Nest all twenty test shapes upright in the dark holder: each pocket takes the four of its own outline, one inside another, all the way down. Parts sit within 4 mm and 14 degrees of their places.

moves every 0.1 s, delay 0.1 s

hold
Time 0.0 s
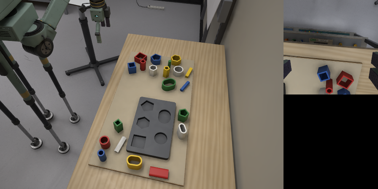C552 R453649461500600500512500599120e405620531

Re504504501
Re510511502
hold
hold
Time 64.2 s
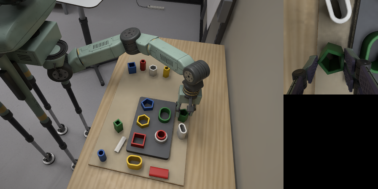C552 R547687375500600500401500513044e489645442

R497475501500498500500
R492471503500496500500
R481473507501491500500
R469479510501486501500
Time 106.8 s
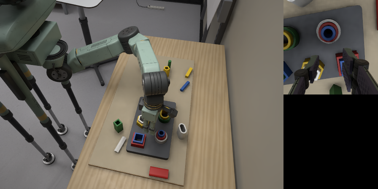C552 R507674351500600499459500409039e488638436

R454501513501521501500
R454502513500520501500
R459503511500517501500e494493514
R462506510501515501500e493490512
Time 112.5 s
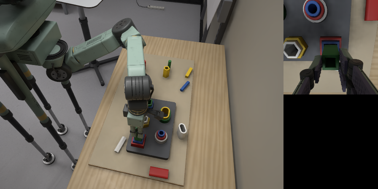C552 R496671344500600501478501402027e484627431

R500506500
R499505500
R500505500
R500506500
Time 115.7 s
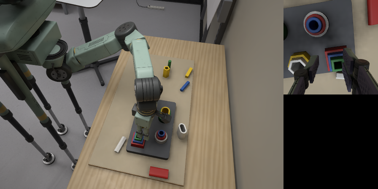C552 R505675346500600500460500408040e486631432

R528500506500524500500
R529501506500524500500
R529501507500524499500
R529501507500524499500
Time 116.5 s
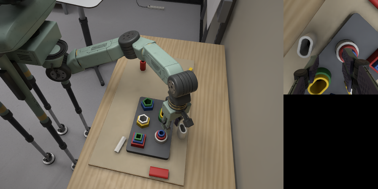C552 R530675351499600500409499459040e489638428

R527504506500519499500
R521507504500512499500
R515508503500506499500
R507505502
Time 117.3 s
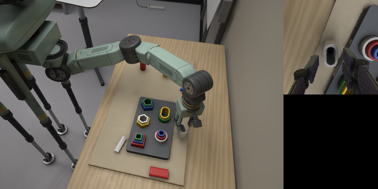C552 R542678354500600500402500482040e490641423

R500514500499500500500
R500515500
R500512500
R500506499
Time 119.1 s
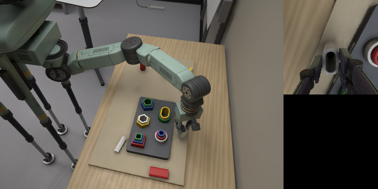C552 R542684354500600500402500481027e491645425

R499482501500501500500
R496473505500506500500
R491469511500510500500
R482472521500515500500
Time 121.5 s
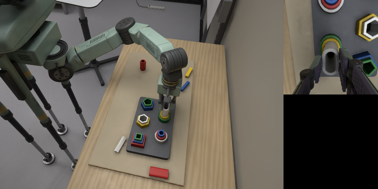C552 R526673374500600499402500522027e485637451

R500506500
R500505501
R500505501
R500506500
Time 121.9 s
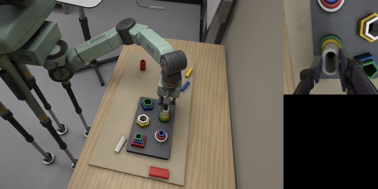C552 R526676374500600500402501522027e485639452

R500506500
R500505500
R500505500
R500505500
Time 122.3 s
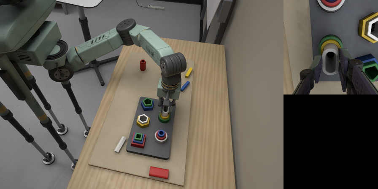C552 R526678374500600500402500522027e485640452

R500506500
R500505500
R500505500
R500506500
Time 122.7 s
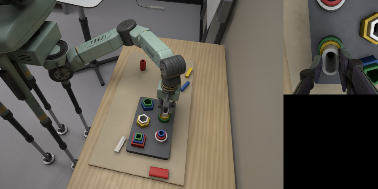C552 R526681374500600500402500522027e485641453

R500506500
R500505500
hold
hold
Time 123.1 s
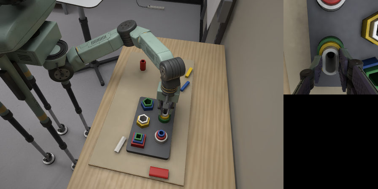C552 R526683374500600499402500522027e486642453

hold
R500501500500500500513
hold
hold
hold
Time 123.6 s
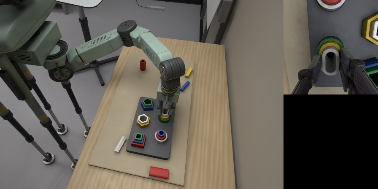C552 R526683374500600499402501522038e486642453

hold
hold
R500491500
R500482503
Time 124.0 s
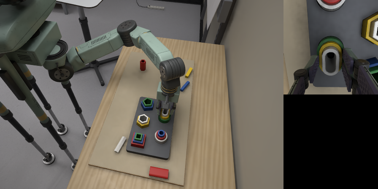C552 R526682374500600499402500522040e485642453

R501479514500498500500
R503482528501495500503
R504489541501492500500
R504495549500488500500
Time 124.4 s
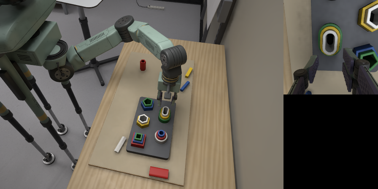C552 R527674386501600500401501515043e481638460

R505499552500486500500
R505501552500487500500
R505501552500487501500
R505501553501486501500
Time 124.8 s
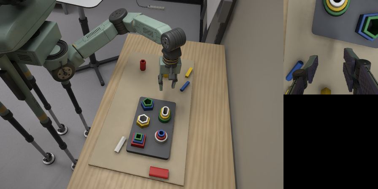C552 R529674405501600500400501497043e475639472

R505501553501486500500
R504501552500486500500
R504502550500488500500
R505504545501491500500
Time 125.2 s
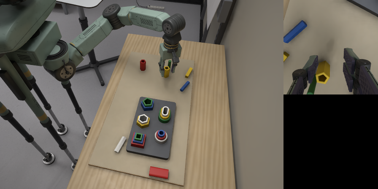C552 R531675429500600500403500476043e466640484

R503507532501494500500e487498511
R502508520e489493507
R501505509e493493503
hold
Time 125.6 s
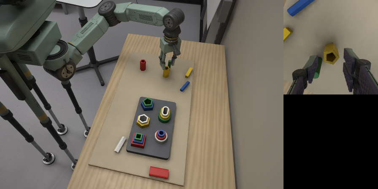C552 R533678441500600500405501469043e460639490

hold
hold
R499508500500500501500
R498515500500499501500
R499516501
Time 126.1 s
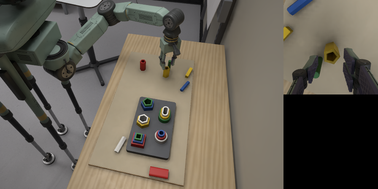C552 R532679441500600500405500469043e460639490

R500512500
R500507500
R500503500
hold
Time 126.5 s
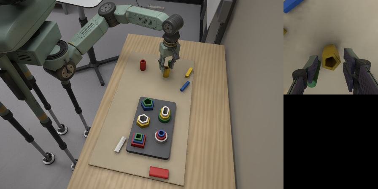C552 R532684442500600501405500468043e459641491

hold
R500500500499500500477
hold
R500500500500500500500
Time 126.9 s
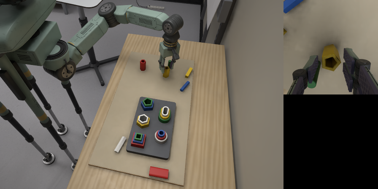C552 R532685442500600500405500468041e459642491

hold
hold
hold
hold
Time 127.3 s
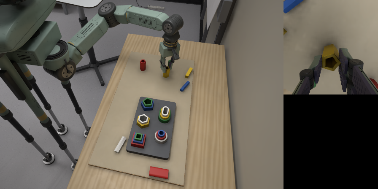C552 R532685442500600500405500468028e459642491

hold
R500500500500500500490
hold
hold
hold
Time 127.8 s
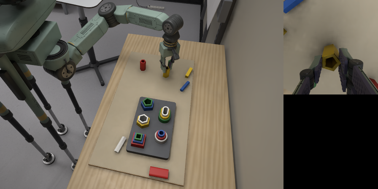C552 R532685442500600500405500468027e459642491

hold
R499491499
R498482495500501500500
R492478483500505500500
R486477470500508500500
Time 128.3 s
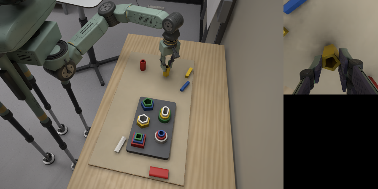C552 R532681441500600500405500469027e459640490

R481481460500512500500
R479486455500515500500
R478489453500515501500
R477490451500516501500
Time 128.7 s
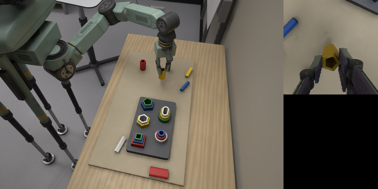C552 R524673425500600500401500485027e462635486

R478490452500516500500
R479490453499515500500
R478492454499514500500
R480495458500512500500
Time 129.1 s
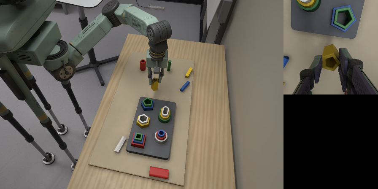C552 R513668401500600501401500512027e469631475

R485499468500507500500
R491504481499502501500
R496504491
hold
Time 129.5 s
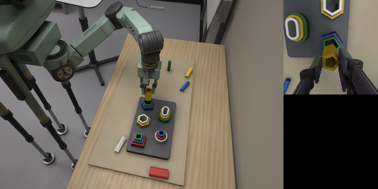C552 R507668389500600500402500521027e473630469

hold
hold
R501501501
R501504501500501499500
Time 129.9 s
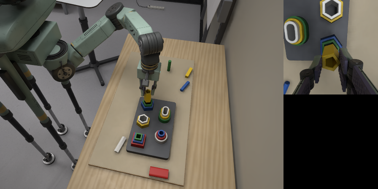C552 R507668389500600500402500521027e473630469

R500505500
R500505500501500500500
R501505500
R501506500500500500500
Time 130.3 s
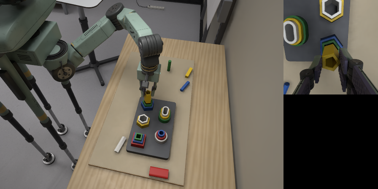C552 R507670389500600501402500521027e473631470

R500506500
R500505500
R500506500
R500506500
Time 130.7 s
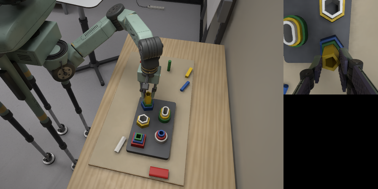C552 R507673389500600500402500522027e473632470

R500505500
R500505500
R500506500
R500506500
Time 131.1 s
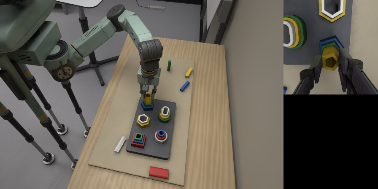C552 R507675389500600500402500522027e474633470

R500505500
R500505500
R500505500
R500506500
